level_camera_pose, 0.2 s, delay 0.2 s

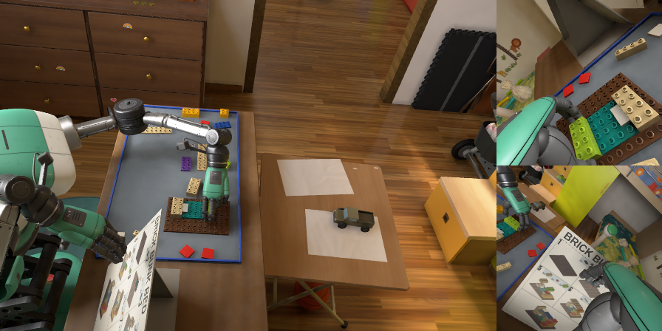R -240 789 504, 0 100 0, 100 0 3, 96, tips 15 -12 123, 21 106 124, 4 106 125, -13 107 122, -28 104 102. L -2 1009 807, 1 100 -1, 0 1 100, 59, tips 15 -10 124, 24 -84 125, 6 -84 125, -10 -43 56, -22 -42 51. Base. Camera 1821, 8 71 70, 99 -11 0
R440697376500600500600500503096t500500500i500500500m500500500r500500500l500500500 L499752452501600499500501600059t500500500i500500500m500500500r500500500l500500500 B500500500

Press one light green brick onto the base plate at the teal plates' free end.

L500748452502600499499501600065t500504500i500497500m500497500r500501500
